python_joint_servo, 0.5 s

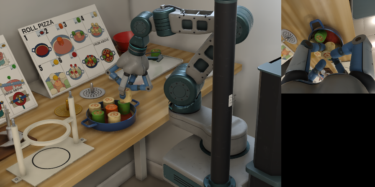R joints -4 -24 -44 145 -1 62 -91, 410 114 116, 26 15 -95, -50 87 0, 30, tips 0 -24 156, 21 0 125, 0 24 157, -21 0 125. Torso joints 518. Camera -734 980 812, 70 -57 -44, -65 -76 -5
arm.servo_j([-0.070, -0.421, -0.765, 2.525, -0.013, 1.076, -1.588])
arm.gripper.move(0.030)
arm.move_thumb(0.000, -0.024, 0.156)
arm.move_index(0.021, 0.000, 0.125)
arm.move_middle(0.000, 0.024, 0.157)
arm.move_ring(-0.021, 0.000, 0.125)
torso.move(0.518)

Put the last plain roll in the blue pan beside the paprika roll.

arm.servo_j([-0.052, -0.484, -0.770, 2.557, -0.003, 1.041, -1.580])
arm.gripper.move(0.015)
arm.move_thumb(0.000, -0.017, 0.153)
arm.move_middle(0.000, 0.011, 0.152)
